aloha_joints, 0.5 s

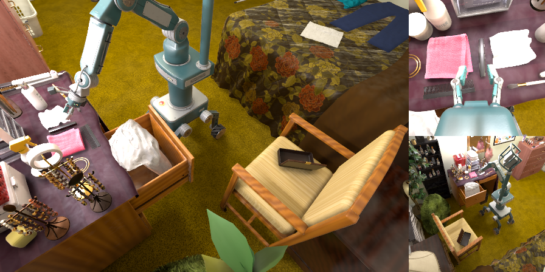R joints -9 44 97 -112 14 -54, 689 55 843, 70 -13 -70, -18 -98 0, 38. Base. Camera 676 899 1583, -43 -39 -81, -74 67 7
[-0.148, 0.774, 1.696, -1.959, 0.248, -0.937, 0.54, 0.000, 0.000, 0.000]

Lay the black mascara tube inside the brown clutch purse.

[-0.120, 0.871, 1.610, -2.001, 0.228, -0.914, 0.54, 0.000, 0.000, 0.000]
